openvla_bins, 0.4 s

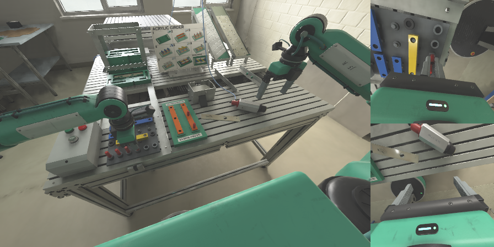R 350 -123 521, 1 67 74, 95 -22 20, 110. L -196 84 503, 0 68 73, 31 70 -64, 10. Camera 481, 0 -68 -74

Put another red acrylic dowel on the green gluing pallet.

128 128 128 128 128 128 255 142 99 126 128 128 128 1
